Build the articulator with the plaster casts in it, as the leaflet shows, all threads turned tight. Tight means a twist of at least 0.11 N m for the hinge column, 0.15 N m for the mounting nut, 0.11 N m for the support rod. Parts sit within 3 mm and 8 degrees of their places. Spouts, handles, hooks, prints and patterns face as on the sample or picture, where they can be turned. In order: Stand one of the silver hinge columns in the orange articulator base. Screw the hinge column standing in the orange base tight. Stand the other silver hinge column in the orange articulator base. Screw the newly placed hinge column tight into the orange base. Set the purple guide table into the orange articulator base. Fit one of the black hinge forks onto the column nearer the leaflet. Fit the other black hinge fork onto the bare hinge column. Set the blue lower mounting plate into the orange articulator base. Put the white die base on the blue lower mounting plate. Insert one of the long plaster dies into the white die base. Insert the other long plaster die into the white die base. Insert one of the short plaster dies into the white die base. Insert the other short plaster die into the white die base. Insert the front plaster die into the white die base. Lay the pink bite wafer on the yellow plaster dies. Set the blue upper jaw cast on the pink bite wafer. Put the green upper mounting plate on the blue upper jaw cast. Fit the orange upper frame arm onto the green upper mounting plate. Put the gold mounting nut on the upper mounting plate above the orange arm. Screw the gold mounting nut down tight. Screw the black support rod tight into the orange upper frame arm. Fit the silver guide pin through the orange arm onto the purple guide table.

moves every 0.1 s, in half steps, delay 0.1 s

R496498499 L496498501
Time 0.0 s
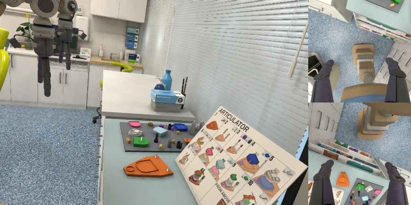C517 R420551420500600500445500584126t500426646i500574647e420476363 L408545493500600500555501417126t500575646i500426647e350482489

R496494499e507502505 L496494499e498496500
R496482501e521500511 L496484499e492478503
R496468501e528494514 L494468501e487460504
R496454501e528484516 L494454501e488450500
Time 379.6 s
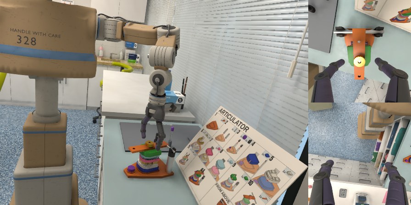C517 R362520419500600500594500533126t500426646i500574647e308451425 L511593433500600499556499417076t500547646i500454647e515502483

hold
hold
L498486502500496500500t500489500i500512500
L498474502500490500500e498482498
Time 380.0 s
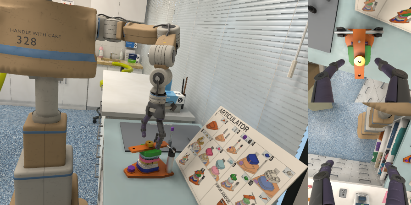C517 R362520419500600500594500533126t500426646i500574647e308451425 L512592433500600499556500417076t500546646i500454647e515501483

L496466501500474500500t500489500i500512500e493474493
L496466501500456500500t500488500i500512500e495472495
L496470501500438500500t500496499i500506499e495478495
L498476502500430500500t500486497i500521495e495490493
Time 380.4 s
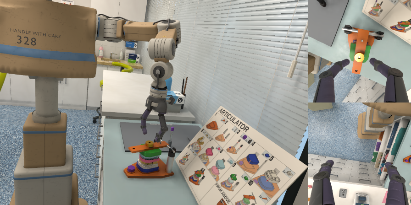C517 R362520419500600500594500533126t500426646i500574647e308451425 L511587433500600499570500428050t500533646i500467647e515496483

L498484502502422500500t500496499i500505499e495492493
L498488502500420500500t500485497i500519495e495494493
L496494503500418500500t500503502i500494503e495496493
L496496503500416500500i500494502
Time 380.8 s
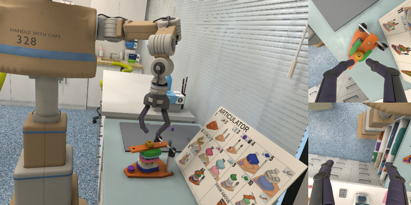C517 R362520419500600500594500533126t500426646i500574647e308451425 L511584433500600500596500473027t500523644i500480644e515494483

L496498501500416500500e495502491
L498500502500418500500i500495501
L498502502500418500500e493502489
L497506504500418500500
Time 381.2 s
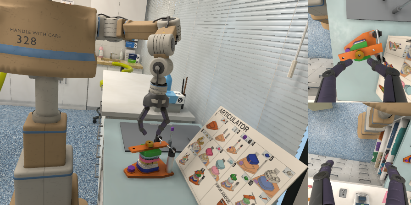C517 R362520419500600500594500533126t500426646i500574647e308450425 L511584433501600500595500531035t500527646i500475646e514494483

L496506501500420500500
L496510501500420500500
L498512502500430500500e495512491
L498514502500442500500
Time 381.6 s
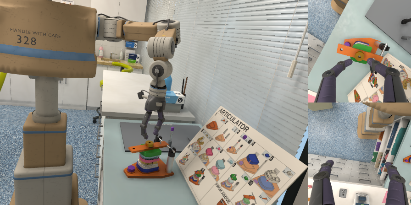C517 R362520419500600500594500533126t500426646i500574647e308450425 L511586433501600500563499577036t500527646i500474647e514497483

L498512502500458500500
L496510501500472500500
L496506501
hold
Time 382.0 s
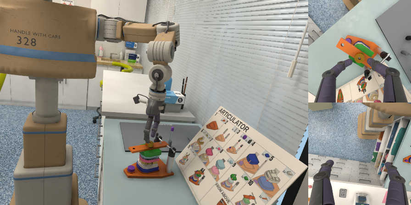C517 R362520419500600500594500533126t500426646i500574647e308451426 L511589433500600501534499594036t500527646i500474647e514499482

hold
hold
L497506504
L499514504
L499518504
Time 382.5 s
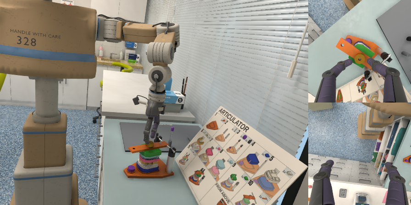C517 R362520419500600500594500533126t500426646i500574647e308451426 L511591433501600501534499594036t500527646i500474647e514499482

L498516502
L496512501
L498506502
hold
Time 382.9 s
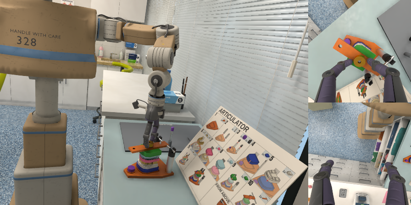C517 R362520419500600500594500533126t500426646i500574647e308451426 L511594433501600501534499594036t500527646i500474647e514502481

L498498502
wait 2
Lt500494500i500505500
hold
Li500505500
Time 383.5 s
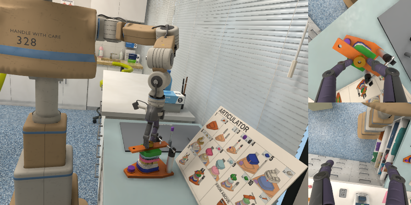C517 R362520419500600500594500533126t500426646i500574647e308451426 L511595433501600501534499594035t500526646i500475647e514502481

Lt500495500i500505500
Lt500496498i500506498
Lt500489496i500516494
Lt500483493i500525489
Lt500482492i500526488
Lt500481493i500526489
hold
Lt500482493
L497498504
L497500504498504500500
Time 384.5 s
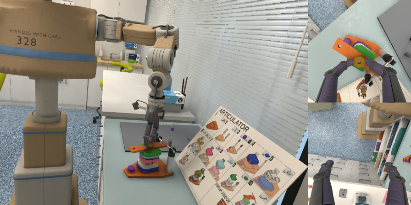C517 R362520419500600500594500533126t500426646i500574647e308451426 L511595433501600501534499594023t500519646i500480646e514502481

L498500502498526500500
L498498502500556500500
L498498502500588500500
L498500502500608500500e495484491
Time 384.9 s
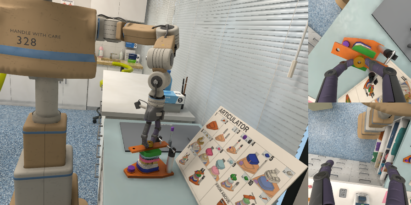C517 R362520419500600500594500533126t500426646i500574647e308451426 L511595433500600500558500582023t500519646i500480646e514502482

L498500502500614500500
L497498504500614498500
L497500504500600498500
L497500504500580500500
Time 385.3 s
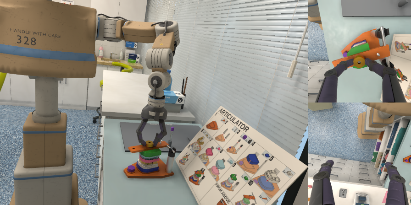C517 R362520418500600500594500533126t500426646i500574647e308451425 L511595433501600500599500517023t500519646i500480646e513498481

L497500504500546500500
hold
L497498504500504500500
hold
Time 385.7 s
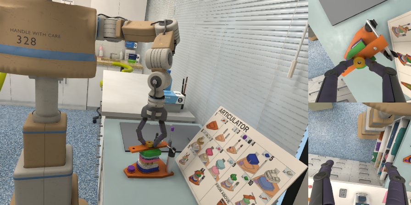C517 R362520419500600500594500533126t500426646i500574647e308451425 L511595433500600500599500489023t500519646i500480646e513497480

hold
L497500504500514500500t500481492i500529487
L497500504500532500500t500480491i500530486
L498498502500546500500t500479491
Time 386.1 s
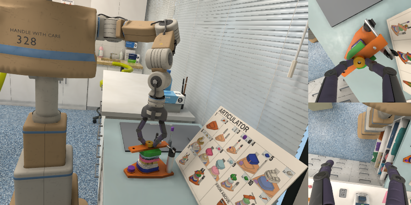C517 R362520419500600500594500533126t500426646i500574647e308451425 L511595433500600500598500482023t500519646i500480646e513497481

L498498502500552500500e500508498
L498500502500550500500
L497500504500544500500
L497498504500536500500
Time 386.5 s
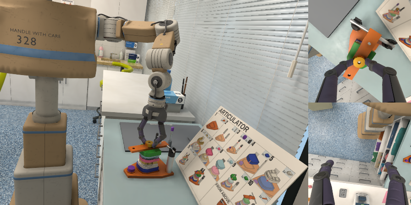C517 R362520419500600500594500533126t500426646i500574647e308451425 L511595433500600500586500450023t500519646i500480646e513497481

L498498502500528500500
hold
hold
hold
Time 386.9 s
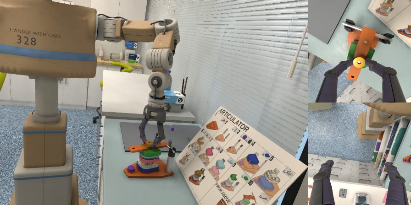C517 R362520419500600500594500533126t500426646i500574647e308451425 L511595433500600500578500437023t500519646i500480646e513497480

L497498504498518500500
L497498504498530500500e498504498
L498498502500526498500
hold
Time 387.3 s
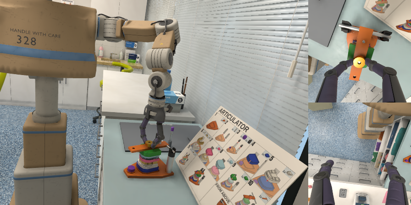C517 R362520419500600500594500533126t500426646i500574647e308451425 L511595433499600499570500428023t500519646i500480646e513497481

hold
L498498502500516500500
L498498502500530500500e502506500
L498498502500526500500
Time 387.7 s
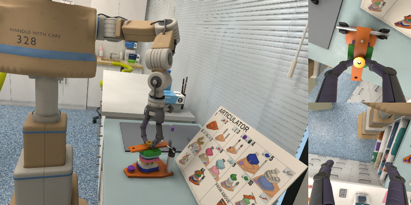C517 R362520419500600500594500533126t500426646i500574647e308450425 L511595433500600500566500425023t500519646i500480646e513497480

hold
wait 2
L499498504t500490496i500516494
L497496504t500499500i500501500
Lt500502500i500498500
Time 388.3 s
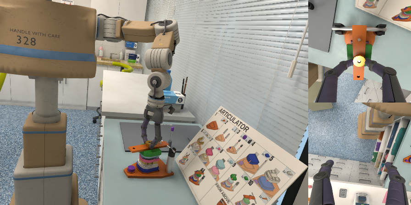C517 R362520419500600500594500533126t500426646i500574647e308451425 L510595433500600500557500418023t500519646i500480646e513498480

L498494502t500504500i500496500
L498484502t500506500i500494500
L497470504498498500500t500507500i500494500
L500452516498492500500t500504500i500497500
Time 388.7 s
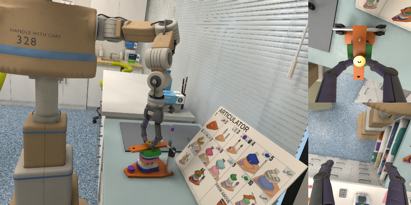C517 R362520419500600500594500533126t500426646i500574647e308451425 L510594433500600500557500418031t500524646i500476646e513497480

L504442533500482500500
L507448553502468500500
L511462570502456500500
L513480581500450500500
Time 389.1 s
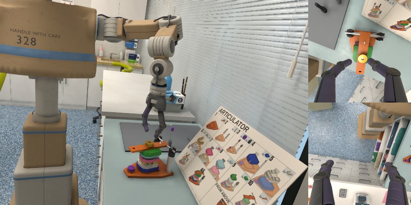C517 R362520419500600500594500533126t500426646i500574647e308451425 L511584438500600499567499425038t500528646i500473646e517492488

L515494585500446502500
L515506587502446502500
L515514587502446500500
L513520586502448500500
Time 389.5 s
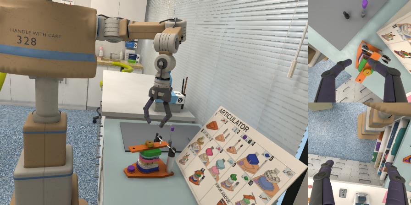C517 R362520419500600500594500533126t500426646i500574647e308451425 L515583455500600499589500455038t500528646i500473646e523494505

L511526584502448500500
L513532584500448500500
L513538581500450500500
L512546578502452500500
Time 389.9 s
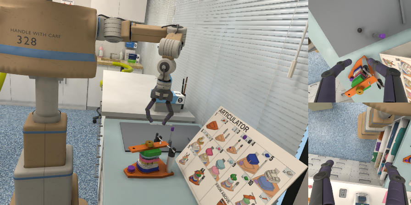C517 R362520419500600500594500533126t500426646i500574647e308451425 L518588470500600499599500486038t500528646i500473646e525500521

L511552570502456500500
L508556560500462500500
L506554545500472498500
L502544529500484498500
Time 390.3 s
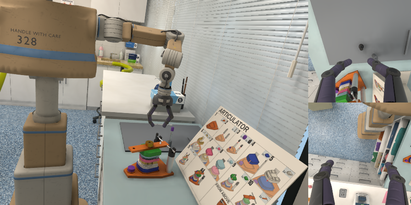C517 R362520419500600500594500533126t500426646i500574647e308451425 L521600486500600500598500522038t500528646i500473646e524505534

L500530512500492500500
L499514504
hold
hold
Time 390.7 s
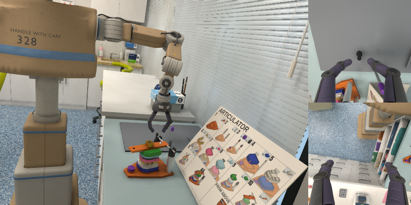C517 R362520419500600500594500533126t500426646i500574647e308451425 L522607490500600500595500530038t500528646i500473646e524507534

hold
L496506501t500495500i500504500
L496516503
L496524503i500504500
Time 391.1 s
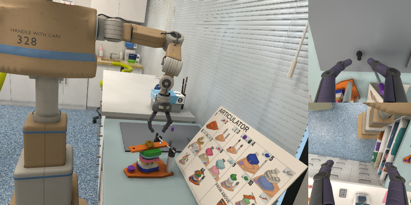C517 R362520419500600500594500533126t500426646i500574647e308451425 L521608490500600500595500530037t500527646i500473646e524507534

L496526501t500496500i500504500
L498526502t500499500i500501500
L498524502t500494498i500509498
L498516502t500499500i500502500e499510494
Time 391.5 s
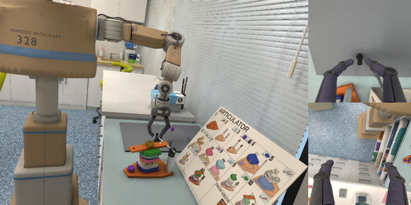C517 R362520419500600500594500533126t500426646i500574647e308451425 L521613490500600500595500530027t500522646i500478646e525508531

L496510501t500493498i500510497
Lt500502501i500498501
Lt500502501
hold
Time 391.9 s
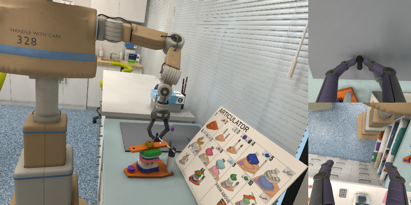C517 R362520419500600500594500533126t500426646i500574647e308451425 L521617491500600500596500530016t500517645i500485645e525509530

Li500498501
Lt500495500i500504500
Lt500495500i500504500
Lt500495500i500504500
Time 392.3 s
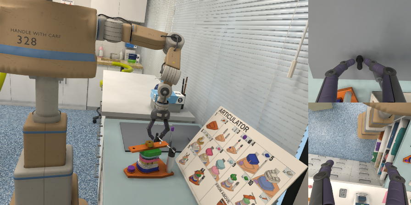C517 R362520419500600500594500533126t500426646i500574647e308451425 L521617490500600500596500530020t500518646i500482646e525509530

Lt500495500i500504500
Lt500495500i500504500
Lt500495500i500504500
Lt500499500i500504500
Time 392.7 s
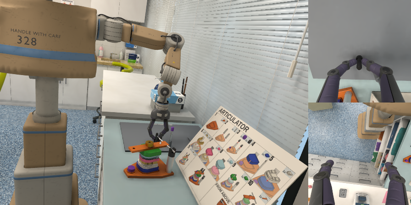C517 R362520419500600500594500533126t500426646i500574647e308451425 L521617490500600500595500530010t500512646i500486646e525509530

Lt500490495i500515493
L498498502t500480489i500530483
Lt500475485i500535477
Lt500476486i500534479
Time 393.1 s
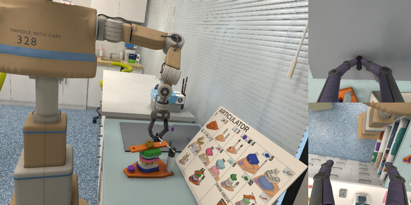C517 R362520419500600500594500533126t500426646i500574647e308451425 L521617491500600500595500530005t500510645i500488646e525509530

Lt500475485i500535477
L498494500t500477487i500534479
L498482500t500483491i500526486
L498468500498498500500t500489495i500518492
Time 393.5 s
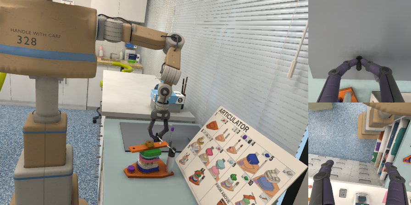C517 R362520419500600500594500533126t500426646i500574647e308451425 L521616490500600500596500530005t500510645i500488645e525509530

L497448494498492500500
L496432483500484500500
L496422467502472500500t500486494i500520490
L496424453502460500500t500483492i500524487
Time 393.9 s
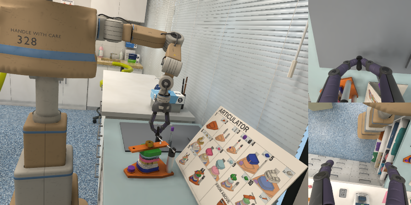C517 R362520419500600500594500533126t500426646i500574647e308451425 L521606488500600499593500537006t500511645i500488646e524507534

L498432441502448500500t500481490i500528484
L498446437500442500500t500478488i500531481
L499454433500440500500t500476487i500534479
L497460431500438500500t500474485i500537476
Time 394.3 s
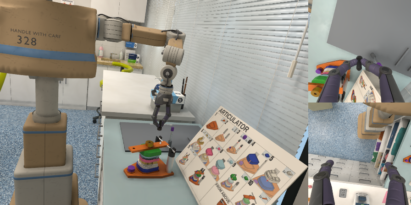C517 R362520418500600500594500533126t500426646i500574647e308451425 L521594478500600500577500564005t500510645i500488645e525504526

Re502500498 L495468431500436500500e498478425
L495474429500436500500t500475485e492468422
L499478429500436500500t500476485i500536476e490468426
L499482431500436500500e486478427
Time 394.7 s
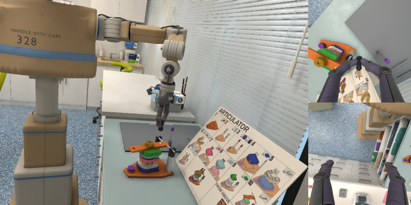C517 R362520419500600500594500533126t500426646i500574647e308451425 L521588461500600500537500593005t500510645i500488645e525500512

L497488431500436500500e482480427
L497492433498440500500e479488431
L498496441498446500500t500475485i500538475
L496502451498454500500
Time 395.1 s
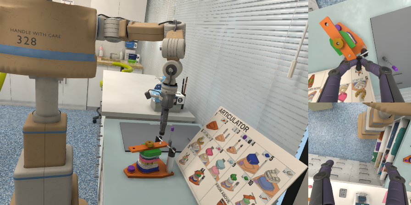C517 R362520419500600500594500533126t500426646i500574647e308451425 L522586449500600500499500600004t500509645i500488645e521496498

L499506466498466500500t500477486i500535477
L499506480500480500500t500483491i500528484
L497504494500490500500t500489495i500520491
Lt500490496i500518492
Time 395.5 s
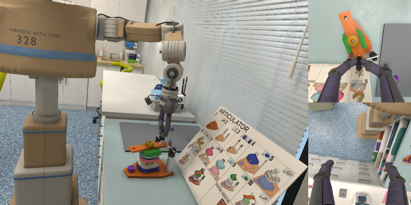C517 R362520419500600500594500533126t500426646i500574647e308451425 L522588440500600500473500596005t500510645i500488645e519497490

Lt500489495
hold
hold
L498502502498502502500
L498510502497502506500
